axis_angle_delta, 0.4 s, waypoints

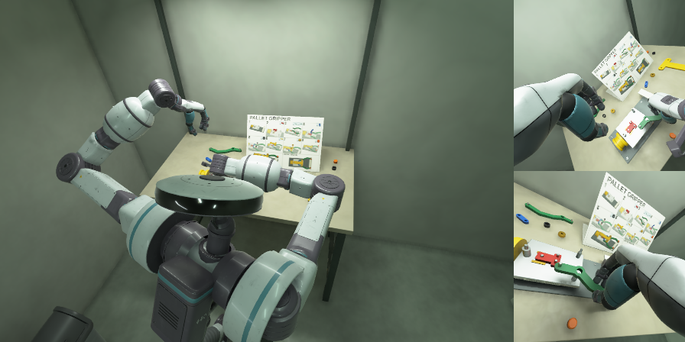R 556 325 103, 0 2 -100, 100 4 0, 14, tips 22 41 153, 33 75 154, 9 75 154. L 533 497 383, 0 0 -100, -100 0 0, 31, tips 22 -32 154, 34 -83 155, 9 -84 155. Base. Camera -159 -375 1075, 58 46 -67, 58 -81 -6

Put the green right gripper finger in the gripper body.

right position: 0.0 0.0 -1.9; rotation: -0.76 0.41 -0.51 0.6; gripper: 0.0; thumb: 0.2 2.3 -0.8; index: -0.2 -1.1 -0.4; middle: -0.1 -1.1 -0.5
left position: 0.0 0.0 0.0; thumb: 0.0 0.1 0.0; middle: 0.0 -0.1 0.0
